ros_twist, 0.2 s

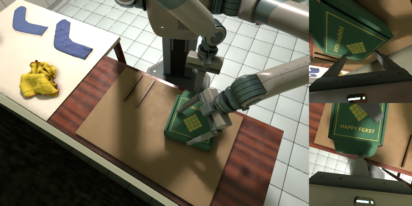R 424 144 57, 28 -4 -96, -15 -99 0, 0. L 611 119 94, 21 -56 -80, 89 45 -8, 115. Camera 864 107 746, -44 -17 -88, -22 97 -7

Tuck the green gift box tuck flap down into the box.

right_twist: {linear: {x: -0.009, y: 0.001, z: -0.012}, angular: {x: 0.00, y: 0.00, z: 0.00}}
right_gripper: {position: 0.000}
left_twist: {linear: {x: -0.001, y: 0.001, z: 0.000}, angular: {x: 0.00, y: 0.00, z: 0.00}}
left_gripper: {position: 0.115}
